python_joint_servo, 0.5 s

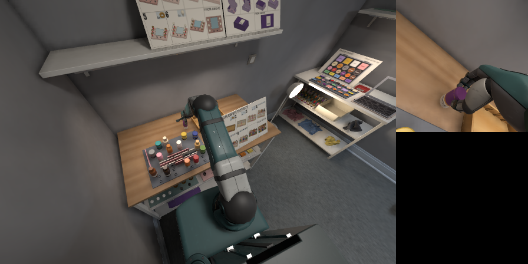R joints 1 61 78 3 -2, 752 1 81, 1 -2 -100, 100 0 1, 30, tips 16 24 124, 23 69 125, 6 69 126. Torso joints 713. Base. Head -19 51. Camera 12 148 860, 60 -21 -77, -33 -94 0
arm.servo_j([0.019, 1.059, 1.363, 0.058, -0.027])
arm.gripper.move(0.030)
arm.move_thumb(0.016, 0.024, 0.124)
arm.move_index(0.023, 0.069, 0.125)
arm.move_middle(0.006, 0.069, 0.126)
torso.move(0.713)
base.move(0.000, 0.000, 0.000)
head.move(-0.336, 0.883)

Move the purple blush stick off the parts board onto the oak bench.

arm.servo_j([0.018, 1.074, 1.357, 0.050, -0.027])
arm.gripper.move(0.015)
arm.move_thumb(0.016, 0.030, 0.123)
arm.move_index(0.023, 0.066, 0.125)
arm.move_middle(0.006, 0.065, 0.125)
